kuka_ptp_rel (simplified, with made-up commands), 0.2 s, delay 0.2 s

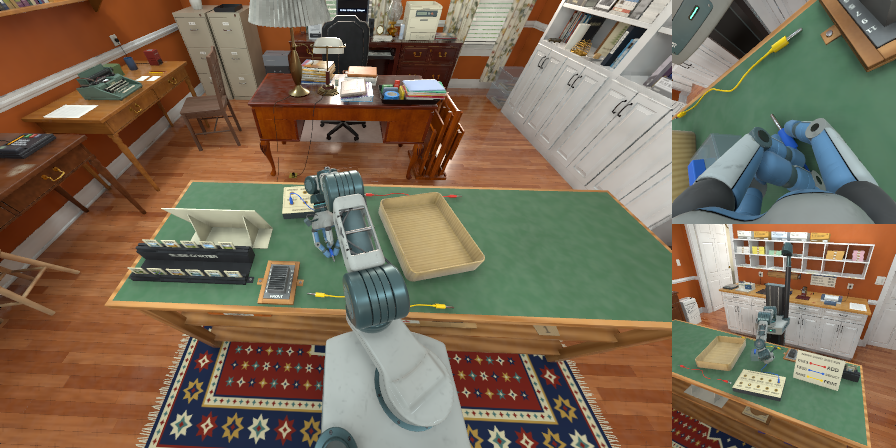R joints -33 18 69 64 -29 94 26, 478 194 18, -69 -23 -69, 65 22 -73, 0, tips 0 21 130, 14 0 160, 0 -18 95, -13 0 160. Torso joints 580. Base. Head 1 51. Camera 16 165 752, 63 2 -77, 2 -100 0

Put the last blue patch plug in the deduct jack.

PTP_REL {A1 7.25, A2 -9.31, A3 -3.30, A4 4.18, A5 -3.18, A6 -2.59, A7 4.37}
